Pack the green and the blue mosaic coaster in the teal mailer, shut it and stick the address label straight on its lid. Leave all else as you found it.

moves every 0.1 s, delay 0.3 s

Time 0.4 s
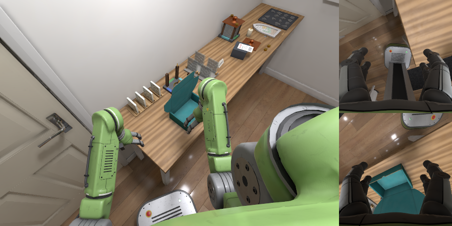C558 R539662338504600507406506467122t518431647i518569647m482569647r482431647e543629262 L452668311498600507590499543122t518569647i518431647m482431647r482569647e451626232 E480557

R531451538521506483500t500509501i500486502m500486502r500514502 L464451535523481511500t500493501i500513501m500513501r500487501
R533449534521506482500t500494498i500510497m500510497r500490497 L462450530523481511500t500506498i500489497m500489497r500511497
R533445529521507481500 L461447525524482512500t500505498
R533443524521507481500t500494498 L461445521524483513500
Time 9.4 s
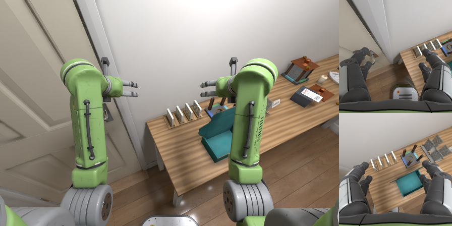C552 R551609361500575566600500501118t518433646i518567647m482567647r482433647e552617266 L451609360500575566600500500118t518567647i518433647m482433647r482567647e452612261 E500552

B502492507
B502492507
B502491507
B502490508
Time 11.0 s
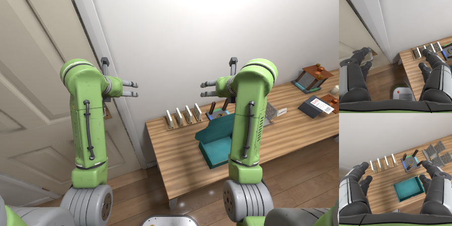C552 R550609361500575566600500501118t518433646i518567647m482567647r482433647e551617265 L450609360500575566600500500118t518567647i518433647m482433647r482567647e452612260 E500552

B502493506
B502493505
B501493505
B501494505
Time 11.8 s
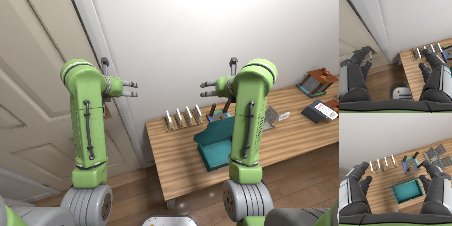C552 R550609361499575566600500501118t518433646i518567647m482567647r482433647e551617265 L450609360500575566600500500118t518567647i518433647m482433647r482567647e452612260 E500552

hold
hold
hold
hold
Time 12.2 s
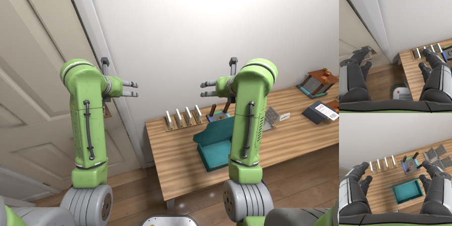C552 R550609361499575566600500501118t518433646i518567647m482567647r482433647e551617265 L450609360500575566600500500118t518567647i518433647m482433647r482567647e452612260 E500552

hold
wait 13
B500498502
B498490512
B496478526
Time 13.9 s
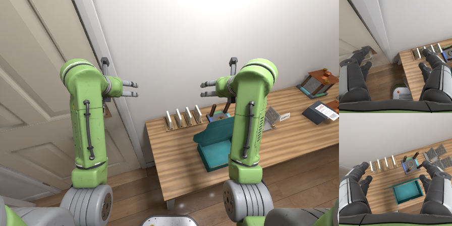C552 R550609361500575566600500501118t518433646i518567647m482567647r482433647e551617265 L450609360500575566600500500118t518567647i518433647m482433647r482567647e452612260 E500552

B495466541
B494456553
B493449562
B492445566
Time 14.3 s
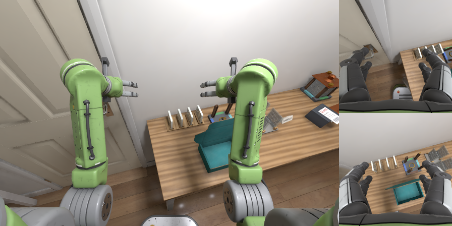C552 R551609360500575566600499501118t518433646i518567647m482567647r482433647e554617265 L451609360500575566600499500118t518567647i518433647m482433647r482567647e455612260 E500552

B493445566
B494448563
B494454556
B495463545
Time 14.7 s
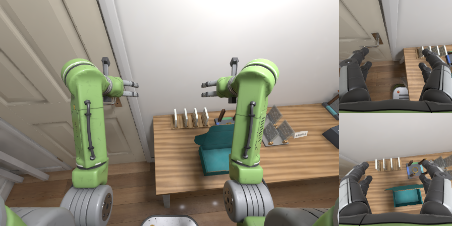C552 R551609361499575566600500501118t518433646i518567647m482567647r482433647e553617267 L451608360500575566600500500118t518567647i518433647m482433647r482567647e454612260 E500552

B496475531
B498487516
B500494506
B503490504
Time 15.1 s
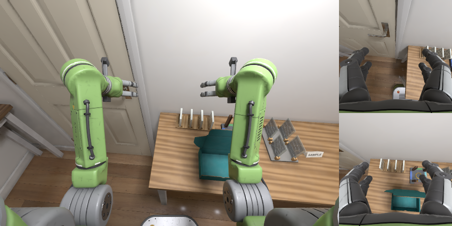C552 R550609361499575566600500501118t518433646i518567647m482567647r482433647e550617266 L450609360500575566600500500118t518567647i518433647m482433647r482567647e451612260 E500552

B505479509
B508468514
B511458517
B513451520
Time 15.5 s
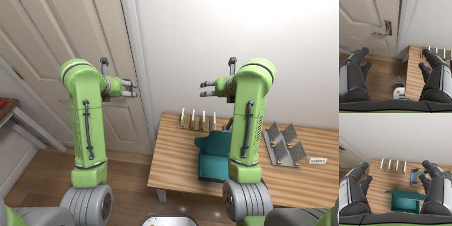C552 R551608361500575566600499501118t518433646i518567647m482567647r482433647e555617267 L451609360500575566600499501118t518567647i518433647m482433647r482567647e456612261 E500552

B514445523
B515443524
B515442525
B515444525
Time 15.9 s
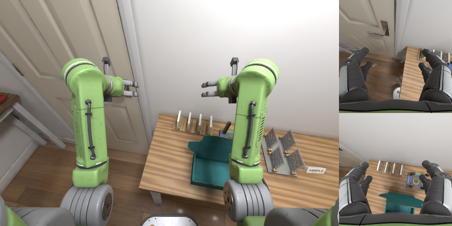C552 R552609361500575566600500501118t518433646i518567647m482567647r482433647e553617266 L452609360500575566600500500118t518567647i518433647m482433647r482567647e453612261 E500552

B514447523
B513452520
B511459518
B508468514
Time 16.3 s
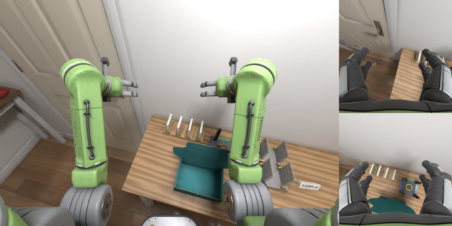C552 R550609361499575566600500501118t518433646i518567647m482567647r482433647e553617267 L450609360500575566600500500118t518567647i518433647m482433647r482567647e454612261 E500552

B506477510
B503488505
hold
hold
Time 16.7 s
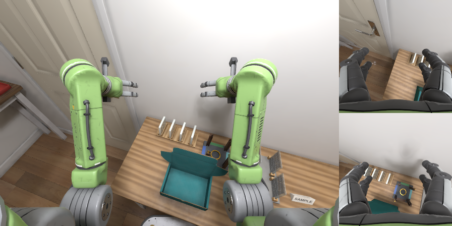C552 R550609360499575566600500501118t518433646i518567647m482567647r482433647e549617265 L450609360499575566600500500118t518567647i518433647m482433647r482567647e450612260 E500552

hold
hold
hold
hold
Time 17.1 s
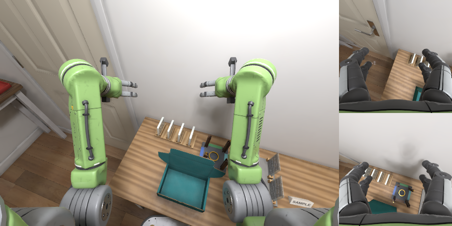C552 R550609360499575566600500501118t518433646i518567647m482567647r482433647e551617265 L450609360500575566600500501118t518567647i518433647m482433647r482567647e451612260 E500552

R509504497498500500500 L507504501499504504500e501503504
R514508493496500500500 L509509502497509508500
R520511490495500500500 L513514504495514513500
R523512489494500500500 L518518506495518517500
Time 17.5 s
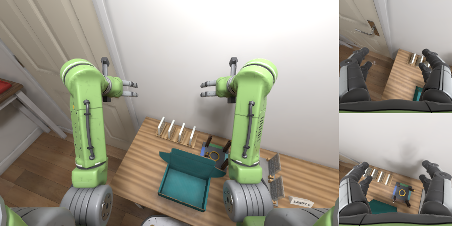C552 R551609361499576565600500501118t518433646i518567647m482567647r482433647e551617265 L451609360500575566600501500118t518567647i518433647m482433647r482567647e452613261 E500552

R522513490493500500500 L522521507494521519500
R518510493495500500500 L524523507493522520500
R510505496 L524523508493523520500
R503501498499500500500 L524523508493523519500
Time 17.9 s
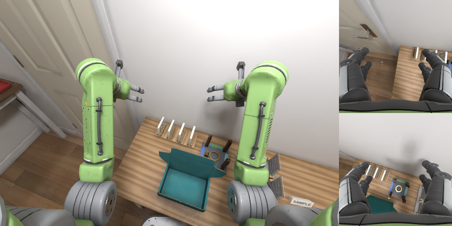C552 R560614357499581559600500501118t518433646i518567647m482567647r482433647e554616264 L458616363497580560595521476118t518567647i518433647m482433647r482567647e455614265 E500552

L523523507492523519500
L522523507492524518500
Re500507505 L523523507492524517500e514511520
Re500507505 L523523507491524517500
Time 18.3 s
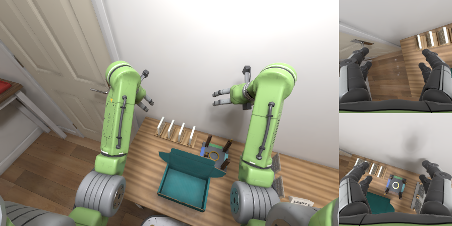C552 R563616356499583556600500501118t518433646i518567647m482567647r482433647e555615263 L468626366492585552571542443118t518567647i518433647m482433647r482567647e459615271 E500552

L523523508490525516500
L523523508490525516500
R499499498 L524523507490525515500
L523524507489524514500
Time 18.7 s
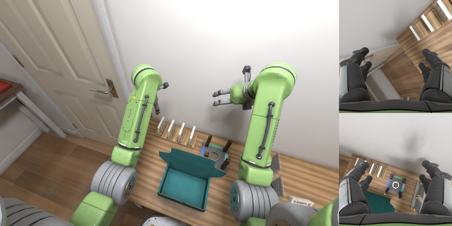C552 R564616355499583556600500501118t518433646i518567647m482567647r482433647e555616264 L477636370487588545538546420118t518567647i518433647m482433647r482567647e464617277 E500552

L521526507489523513500
L519529506488521512500
L514535505485516509500
L509539504484511505500
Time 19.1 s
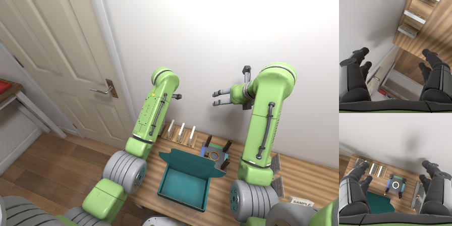C552 R563616355499583556600500501118t518433646i518567647m482567647r482433647e555616264 L487647373481591535495535407118t518567647i518433647m482433647r482567647e471616284 E500552

L504537502485506502500
L500531500487502500500
L499517499493500499500
L499505499
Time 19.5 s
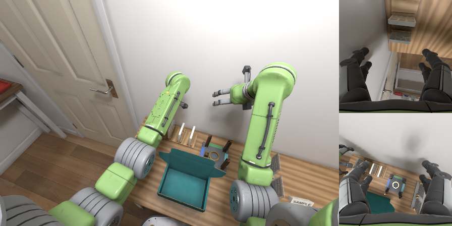C552 R563616355499583556600500501118t518433646i518567647m482567647r482433647e554616264 L493664376475595517466508406118t518567647i518433647m482433647r482567647e477611296 E500552

hold
hold
hold
hold
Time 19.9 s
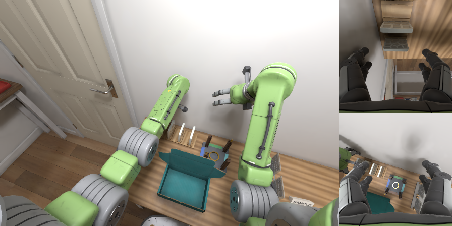C552 R563616355499583556600500501118t518433646i518567647m482567647r482433647e555616263 L494671375475596509466499406118t518567647i518433647m482433647r482567647e478609299 E500552

L498499499
R498499499
L498498498
R498499498
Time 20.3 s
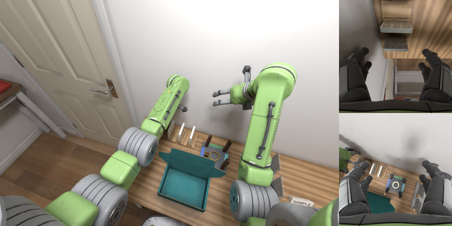C552 R563616355499583556600500501118t518433646i518567647m482567647r482433647e555616264 L494671376475596509466500406118t518567647i518433647m482433647r482567647e478609299 E500552

hold
hold
L499511500t500494500i500505500m500505500r500495500
L499523501t500488500i500510500m500510500r500489500
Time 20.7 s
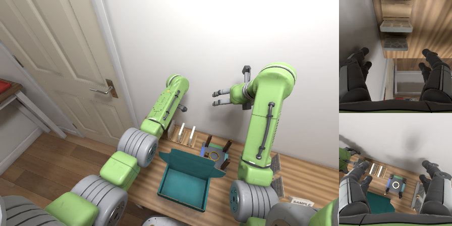C552 R563616355499583556600500501118t518433646i518567647m482567647r482433647e555616264 L493671375475596509466500406118t518567647i518433647m482433647r482567647e478610299 E500552

L499530501t500489500i500511500m500511500r500489500
L499533502t500492500i500511500m500511500r500489500
L499536501500500499500t500496500i500511500m500511500r500489500
L500535501t500496500i500511500m500511500r500489500
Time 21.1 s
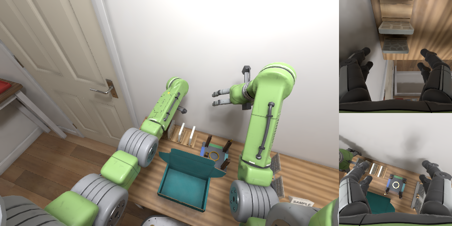C552 R563616355499583556600500501118t518433646i518567647m482567647r482433647e555616264 L493677376475596509466500406102t518558647i518440647m482440647r482559647e478611300 E500552

L500531500t500495500i500504500m500504500r500499500
L500525500t500493500i500504500m500499500r500501500
L499515500t500495500i500500499m500501500r500499500
Li500512499m500513499r500485500
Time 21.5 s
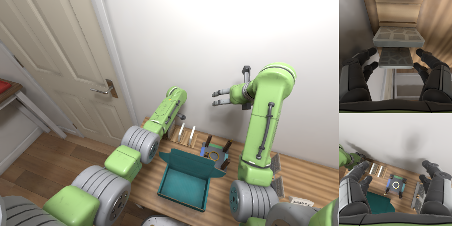C552 R563616355499583556600500501118t518433646i518567647m482567647r482433647e555616264 L493693377475597508466499406082t518552647i518453647m482451647r482552647e480611304 E500552

Lt500487499i500529495m500530496r500467497
Lt500474496i500543489m500545489r500451491
Lt500474495i500537487m500549486r500448488
L500499498t500510501i500476504m500504500r500491500
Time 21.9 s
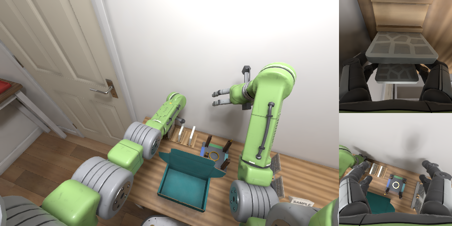C552 R563616355499583556600500501118t518433646i518567647m482567647r482433647e554616264 L493698377475597508466499406069t518545647i518460646m482453647r482553646e480611305 E500552

Lm500505500r500489500
Lm500506500r500488500
Lt500507500m500509500r500486500
Lt500502500m500510500r500485500
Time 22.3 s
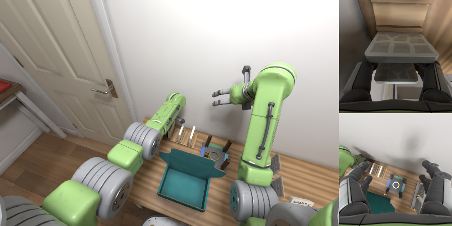C552 R563616355499583556600500501118t518433646i518567647m482567647r482433647e555616264 L493698377476597508466500406018t518525644i518491639m482453646r482551646e480611305 E500552

Lm500511500r500483500
Lm500513500r500482499
L499497499m500514500r500481499
L499489499m500515500r500480499
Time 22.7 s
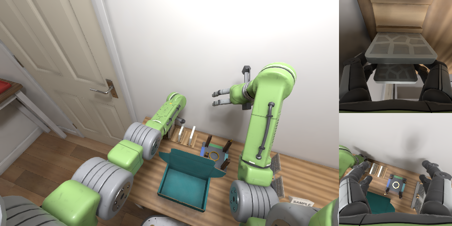C552 R563616355499583556600500501118t518433646i518567647m482567647r482433647e555616264 L493698377476597508466500406070t518543647i518457646m482451646r482550646e480611305 E500552

L499479499m500517499r500479499
L499468498m500519499r500478498
L499459498m500520499r500478498e497498494
L499449498m500521498r500477498e498494496
R498500499e500502504 L498443498m500523498r500476498e500494499
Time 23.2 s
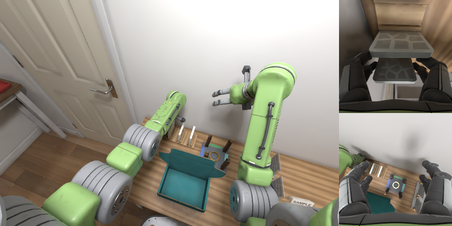C552 R563616355499583556600500501118t518433646i518567647m482567647r482433647e554616263 L493692377476597509466500406070t518543647i518457646m482450647r482548647e479612302 E500552

R491505501498496497500 L496444498500498500500m500524498r500475497
R483512503496491492500 L493448496501495499500m500525498r500474497
R474517507494486488500 L488453494503490496500m500527497r500473497
R466523508493482485500 L481461489504486494500m500528497r500472497
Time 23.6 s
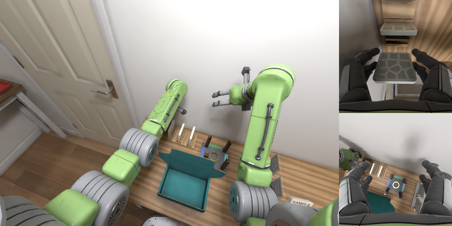C552 R563617355499583556600500501118t518433646i518567647m482567647r482433647e555617264 L493674377476597509466501406070t518543647i518457646m482450646r482548646e478612300 E500552

R460526509492479483500 L475467485506481492500m500529496r500471496
R458528509491477482500 L471471482507476490500m500530496r500470496
R457529510490476482500 L468474480508474489500m500531496r500469496
R458529510489476483500e480505523 L467475480508473488500m500532495r500468495e476495474
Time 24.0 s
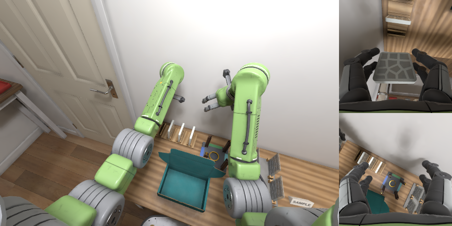C552 R550626358504588547595482525118t518433646i518567647m482567647r482433647e549619268 L487653374482598511482508402070t518543647i518457646m482450646r482548646e471608294 E500552

R458529510488476484500 L467475479507472487500m500533495r500467495
R459529510488476486500 L467475479506472487500m500535495r500466495
R462532509487477488500 L467475480505473486500m500536494r500465494e480498478
R466534509486479489500e488499513 L467475480504473485500m500537494r500464494e482503483
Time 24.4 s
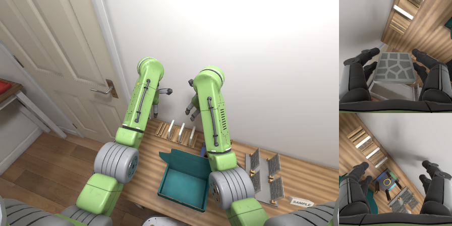C552 R533640363514592536572466561118t518433646i518567647m482567647r482433647e540621278 L475642366493598519523520405070t518543647i518457646m482451646r482548646e461608282 E500552

R475539507484484492500e482492525 L468475480503473485500m500538493r500463494
R484543505482490495500 L468475480503473485500m500539493r500462493
R493540503484495499500 L470476480502474485500m500540492
R499533500487499501500 L473479482502477486500m500541492r500461492
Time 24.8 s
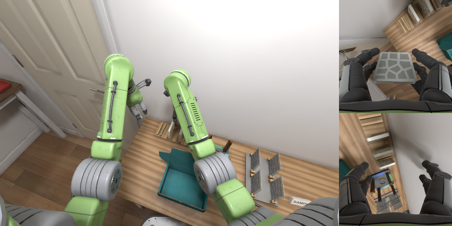C552 R517653367522595522541471586118t518433646i518567647m482567647r482433647e531617287 L461630357505596527562518424070t518543647i518457646m482451646r482548646e454607272 E500552

R502518499493500501500 L479483486502481489500r500460492
R502505499498500501500 L485488489501486492500m500542491r500459492
L492493493500493496500m500543491r500458491
R502499498 L498497496m500544491r500457491
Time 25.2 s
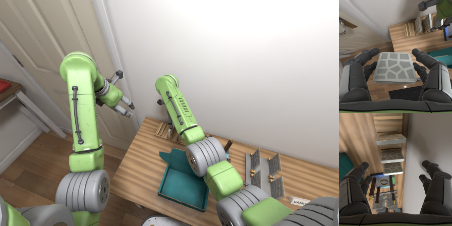C552 R514670367525597501534491594118t518433646i518567647m482567647r482433647e529614296 L449620350515592535587504452070t518543647i518457646m482451646r482548646e449609266 E500552

Lm500545491
Lr500456491
hold
hold
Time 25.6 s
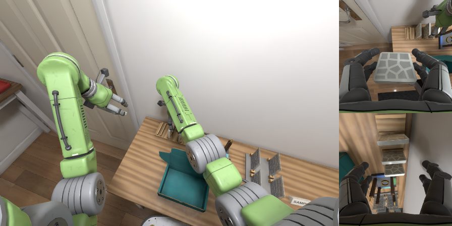C552 R514670368524597500534491594118t518433646i518567647m482567647r482433647e529614296 L446618348516591537592500460070t518543647i518457646m482451646r482548646e448609265 E500552

hold
R502499498
hold
hold
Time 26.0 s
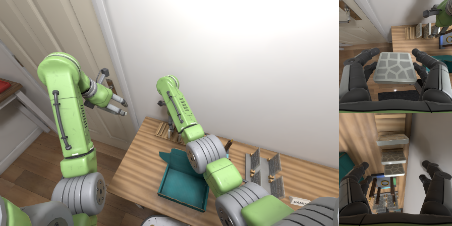C552 R514670367524597500534491594118t518433646i518567647m482567647r482433647e529614296 L446618348516591537592500460070t518543647i518457646m482451646r482548646e448609265 E500552

hold
R501510499499500500500t500507500i500494500m500494500r500506500
R501522499497500500500t500512500i500489500m500489500r500511500
R501530500496500500500t500512500i500488500m500488500r500512500
